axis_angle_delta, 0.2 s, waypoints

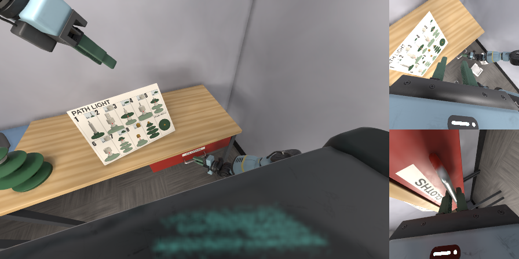R 471 -144 703, 71 64 -28, -34 -4 -94, 12. L 453 83 1319, 39 -41 -83, -73 -68 -1, 35. Base. Head -17 49. Camera 94 -23 1434, 63 -19 -75, -29 -96 0

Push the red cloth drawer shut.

right position: 0.9 0.0 -0.1; rotation: -0.96 -0.07 -0.27 0.7; gripper: 0.0
left position: 0.2 0.0 0.0
base: 0.0 0.0 0.0
head: 0.1 -0.1
